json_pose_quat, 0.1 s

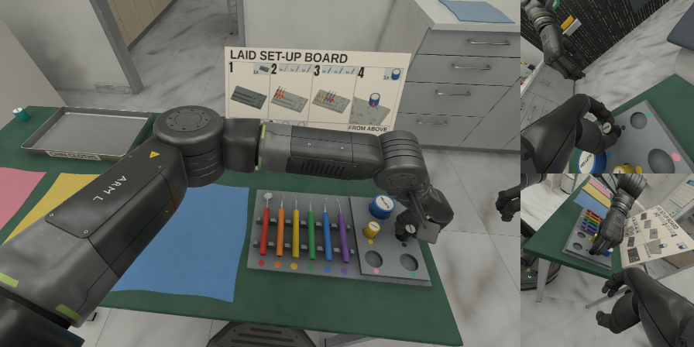R 360 -473 102, -1 0 -100, 34 94 0, 34, tips 15 22 124, 24 71 125, 6 71 126, -10 40 66, -22 39 60. L 339 -278 54, -1 0 -100, -8 100 0, 17, tips 15 -31 125, 24 -61 126, 7 -63 125, -10 -43 56, -22 -42 51. Base. Head 6 49. Camera 92 3 517, 62 7 -78, 10 -100 -1
{"right": {"position": [0.360, -0.473, 0.102], "rotation": [0.004, -0.174, -0.985, 0.001], "gripper": 0.034, "thumb": [0.015, 0.022, 0.124], "index": [0.024, 0.071, 0.125], "middle": [0.006, 0.071, 0.126], "ring": [-0.010, 0.040, 0.066], "little": [-0.022, 0.039, 0.060]}, "left": {"position": [0.339, -0.278, 0.054], "rotation": [0.003, 0.042, -0.999, 0.001], "gripper": 0.017, "thumb": [0.015, -0.031, 0.125], "index": [0.024, -0.061, 0.126], "middle": [0.007, -0.063, 0.125], "ring": [-0.010, -0.043, 0.056], "little": [-0.022, -0.042, 0.051]}, "base": [0.000, 0.000, 0.000], "head": [0.098, 0.850]}

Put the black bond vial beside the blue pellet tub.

{"right": {"thumb": [0.015, 0.021, 0.124], "middle": [0.006, 0.072, 0.126], "little": [-0.021, 0.039, 0.060]}, "left": {"position": [0.340, -0.278, 0.050], "gripper": 0.001, "thumb": [0.016, -0.041, 0.122], "index": [0.023, -0.056, 0.124], "middle": [0.006, -0.058, 0.123]}, "head": [0.101, 0.849]}
